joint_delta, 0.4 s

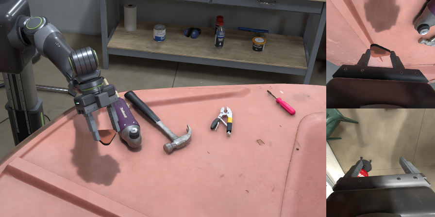R joints 49 11 69 14 -116 8, 642 -234 1126, 0 0 -100, 0 100 0, 110. L joints 72 56 54 19 -108 27, 633 627 1455, 35 35 -87, -78 62 -6, 58. Torso joints 934. Camera 1607 913 2316, -79 -10 -61, -16 99 3

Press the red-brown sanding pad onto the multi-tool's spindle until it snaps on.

R500500500500500500500 L384643610695497422490
